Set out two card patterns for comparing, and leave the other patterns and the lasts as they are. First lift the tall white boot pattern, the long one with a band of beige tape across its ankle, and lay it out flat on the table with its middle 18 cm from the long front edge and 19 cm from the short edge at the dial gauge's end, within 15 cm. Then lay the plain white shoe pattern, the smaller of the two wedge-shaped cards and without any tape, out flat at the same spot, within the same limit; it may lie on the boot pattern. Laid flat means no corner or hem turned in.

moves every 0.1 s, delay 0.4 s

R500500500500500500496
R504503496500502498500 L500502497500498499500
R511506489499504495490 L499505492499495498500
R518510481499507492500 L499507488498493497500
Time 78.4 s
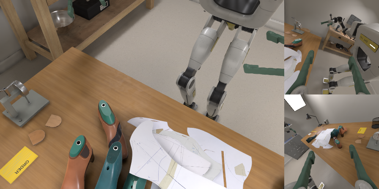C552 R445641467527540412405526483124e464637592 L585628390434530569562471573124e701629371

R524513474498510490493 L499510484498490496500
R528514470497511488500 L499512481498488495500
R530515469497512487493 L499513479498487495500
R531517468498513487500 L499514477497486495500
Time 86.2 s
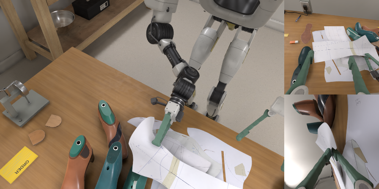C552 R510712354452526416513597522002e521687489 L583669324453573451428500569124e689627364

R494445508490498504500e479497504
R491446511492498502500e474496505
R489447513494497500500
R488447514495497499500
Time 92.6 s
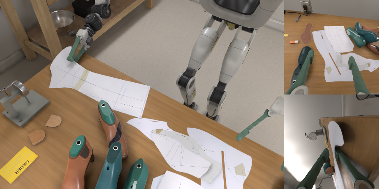C552 R411715470462526411510597524019e460639586 L583669324453573451428500569124e690627365

R500494499514499495521
R501495501515499494500
R500495503516500493514
R503495509515500494500
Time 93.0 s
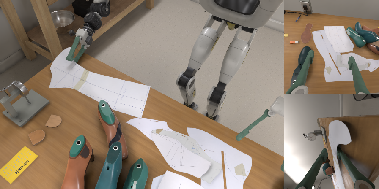C552 R411715470463531412513595528034e459635586 L583669324453573451428500569124e690627365

R506495517513500495500
R508495520509500496500
R508495519505499498500 L500500500
R505498512502499499500
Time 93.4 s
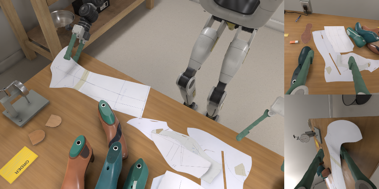C552 R411712470467552421521585548062e455622586 L583669324453573451428500569124e690627365

R502499504
hold
hold
R506495491498500501500 L497502502
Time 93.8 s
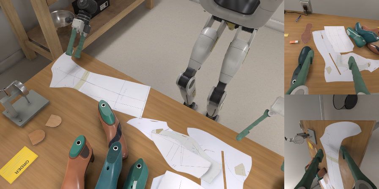C552 R413710476470564429525577558062e454609587 L583669324453573451428500569124e690627365

R513489481497500501495 L493504505501500499500e492497495
R519484471495500502500 L490507507e489493494
R523480464494499503492 L489507507501500498500e488492493
R527478460493499503500 L487509509502500498500e485491492
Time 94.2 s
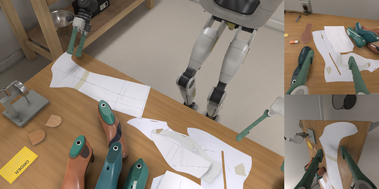C552 R415710478470564429525576559062e454608587 L583669324453573451428500569124e690627365

R530478459493499503497 L486510510503499498500e482493492
R532480459493499502500 L484511511503499498500e479493492
R535483460493498502497 L482512512502500498500e477492492
R539489462494498502500 L482514512502500497500e476491491
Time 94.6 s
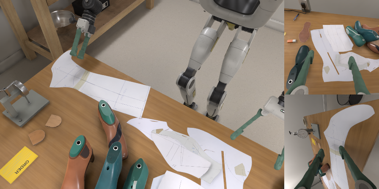C552 R422703467469559425522581554054e453612587 L579671327454575452427500569124e686625362

R541492463495497502500 L482513513503500497500e475491492
R543496466496497501500 L481513513503500498500e473491494
R545499468496496501496e509542479 L481513513503500498500e474490494
R547502469496496500500e512543477 L482513513503500497500e473490495
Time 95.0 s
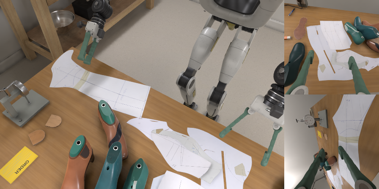C552 R435695449468550419518587546048e454626583 L572676332457578454427500568124e677622359

R546503470497496500500e516544475 L482513513503500497500e473490496
R547504471497496501500e519544474 L482513513503500498500e473489496
R547504471497496501496 L482513512503499498500e473489497
R547503470497496500500 L482513512503499497500e471489498
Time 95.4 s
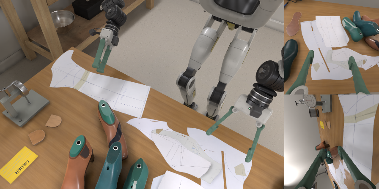C552 R453693434471544415514590542044e457645575 L564682337460581457427500568124e666618356

R546503470497496500500 L482513513503500497500e470490500
R546504470497497501500 L482513512503500498500e474496501
R547504471497497501496 L482514512503500498500
R548504471498496500500 L483515510502500498500
